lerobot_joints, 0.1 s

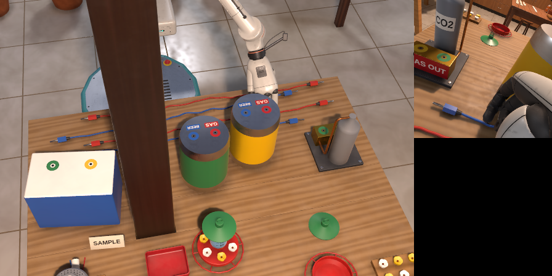R joints -42 42 85 -47 30 77, 651 484 79, -3 25 -97, 99 -10 -6, 18, tips 24 39 155, 24 94 157, 9 62 105, -14 57 94, -31 55 85. Torso joints 459. Base. Camera 1889 -34 1563, -59 13 -79, 19 98 1
{"j1.pos": -41.6, "j2.pos": 41.7, "j3.pos": 84.7, "j4.pos": -47.1, "j5.pos": 30.2, "j6.pos": 76.7, "grip.pos": 13, "thumb_x.pos": 24.3, "thumb_y.pos": 38.6, "thumb_z.pos": 154.6, "index_x.pos": 24.1, "index_y.pos": 94.2, "index_z.pos": 156.5, "middle_x.pos": 8.7, "middle_y.pos": 61.6, "middle_z.pos": 105.4, "ring_x.pos": -14.0, "ring_y.pos": 56.8, "ring_z.pos": 93.8, "little_x.pos": -30.6, "little_y.pos": 55.2, "little_z.pos": 84.8, "t1.pos": 459.1, "forward.pos": 0.0, "left.pos": 0.0, "turn_left.pos": 0.0}

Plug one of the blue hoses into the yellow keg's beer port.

{"j1.pos": -41.9, "j2.pos": 46.6, "j3.pos": 79.4, "j4.pos": -50.3, "j5.pos": 26.4, "j6.pos": 84.7, "grip.pos": 13, "thumb_x.pos": 24.2, "thumb_y.pos": 38.7, "thumb_z.pos": 154.6, "index_x.pos": 23.8, "index_y.pos": 94.0, "index_z.pos": 156.5, "middle_x.pos": 8.7, "middle_y.pos": 61.8, "middle_z.pos": 105.9, "ring_x.pos": -14.9, "ring_y.pos": 56.9, "ring_z.pos": 93.9, "little_x.pos": -30.3, "little_y.pos": 55.3, "little_z.pos": 84.8, "t1.pos": 459.2, "forward.pos": 0.0, "left.pos": 0.0, "turn_left.pos": 0.0}
